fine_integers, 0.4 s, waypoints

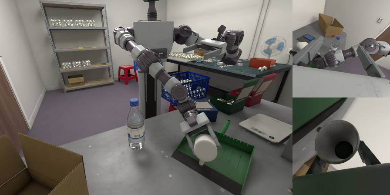R 761 88 89, 97 -3 -24, 16 81 57, 70. L 486 133 377, 43 -89 -18, -88 -46 16, 104. Camera 1099 -145 451, -91 8 -40, 10 99 -2
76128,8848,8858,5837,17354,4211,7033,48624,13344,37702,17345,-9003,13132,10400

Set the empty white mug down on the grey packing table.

73178,7623,11694,8349,17734,7838,6102,48600,13336,37714,17348,-9017,13142,10400
